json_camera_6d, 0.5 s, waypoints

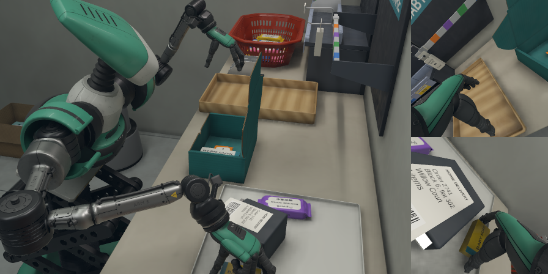R 74 294 935, -5 94 34, 96 14 -25, 96, tips 15 -12 123, 24 105 124, 7 106 125, -10 40 66, -21 39 59. L 63 -252 1582, 0 87 50, -97 -12 21, 96, tips 15 12 123, 21 -106 124, 4 -106 125, -13 -107 122, -28 -104 102. Base. Camera 1521, 0 -87 -50
{"right": {"position": [0.074, 0.294, 0.935], "rotation": [0.282, -0.318, 0.905, 0.958, 0.139, -0.250], "gripper": 0.096, "thumb": [0.015, -0.012, 0.123], "index": [0.024, 0.105, 0.124], "middle": [0.007, 0.106, 0.125], "ring": [-0.010, 0.040, 0.066], "little": [-0.021, 0.039, 0.059]}, "left": {"position": [0.063, -0.252, 1.582], "rotation": [-0.241, 0.482, -0.842, -0.971, -0.120, 0.209], "gripper": 0.096, "thumb": [0.015, 0.012, 0.123], "index": [0.021, -0.106, 0.124], "middle": [0.004, -0.106, 0.125], "ring": [-0.013, -0.107, 0.122], "little": [-0.028, -0.104, 0.102]}, "base": [0.000, 0.000, 0.000]}

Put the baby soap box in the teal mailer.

{"right": {"position": [0.074, 0.294, 0.935], "rotation": [0.281, -0.319, 0.905, 0.959, 0.136, -0.249], "gripper": 0.086, "thumb": [0.014, -0.006, 0.125], "index": [0.024, 0.095, 0.126], "middle": [0.007, 0.099, 0.125], "ring": [-0.010, 0.040, 0.065], "little": [-0.021, 0.039, 0.059]}, "left": {"position": [0.064, -0.252, 1.582], "rotation": [-0.241, 0.482, -0.842, -0.971, -0.119, 0.209], "gripper": 0.096, "thumb": [0.015, 0.012, 0.123], "index": [0.021, -0.106, 0.124], "middle": [0.004, -0.106, 0.125], "ring": [-0.013, -0.107, 0.122], "little": [-0.028, -0.104, 0.102]}, "base": [0.000, 0.000, 0.000]}
